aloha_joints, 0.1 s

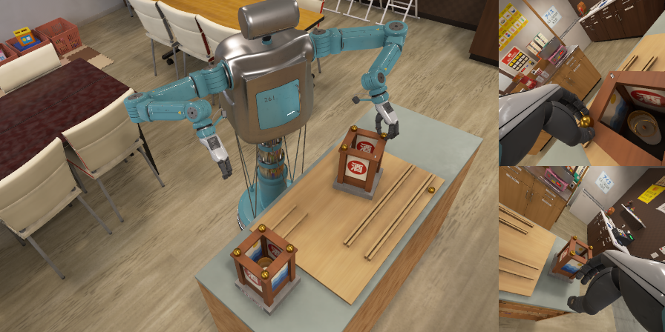R joints 111 89 -91 131 76 -74 44, 401 -360 1156, 0 0 -100, 100 0 0, 35, tips 15 22 124, 24 72 125, 7 71 125. L joints 102 69 -105 129 51 -72 79, 450 294 1054, -1 -1 -100, -98 -19 1, 24, tips 15 -27 124, 24 -66 125, 6 -66 125. Torso joints 378. Base. Camera 1278 -567 2101, -65 22 -73, 42 90 -10
[1.777, 1.209, -1.826, 2.247, 0.893, -1.257, 1.373, 0.25, 0.015, -0.027, 0.124, 0.024, -0.066, 0.125, 0.006, -0.066, 0.125, 1.938, 1.557, -1.580, 2.294, 1.319, -1.299, 0.775, 0.36, 0.015, 0.022, 0.124, 0.024, 0.072, 0.125, 0.007, 0.071, 0.125, 0.378, 0.000, 0.000, 0.000]

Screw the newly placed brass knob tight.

[1.770, 1.208, -1.819, 2.250, 0.882, -1.271, 1.395, 0.21, 0.015, -0.030, 0.124, 0.024, -0.065, 0.125, 0.006, -0.064, 0.125, 1.938, 1.558, -1.580, 2.297, 1.319, -1.300, 0.777, 0.36, 0.015, 0.022, 0.124, 0.023, 0.072, 0.125, 0.007, 0.071, 0.125, 0.379, 0.000, 0.000, 0.000]
